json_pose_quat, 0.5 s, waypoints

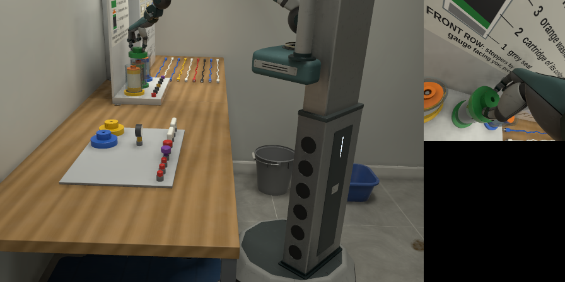R 710 269 199, 0 0 -100, 93 36 0, 23, tips 15 20 124, 15 72 125, 7 45 63. Base. Camera -828 1379 518, 65 -67 -37, -71 -70 3
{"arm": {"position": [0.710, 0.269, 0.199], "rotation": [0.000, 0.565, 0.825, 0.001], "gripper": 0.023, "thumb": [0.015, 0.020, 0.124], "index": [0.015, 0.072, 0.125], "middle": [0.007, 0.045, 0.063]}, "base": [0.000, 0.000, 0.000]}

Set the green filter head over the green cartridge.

{"arm": {"position": [0.709, 0.269, 0.183], "rotation": [0.001, 0.565, 0.825, -0.004], "gripper": 0.008, "thumb": [0.015, 0.035, 0.121], "index": [0.016, 0.058, 0.122]}}
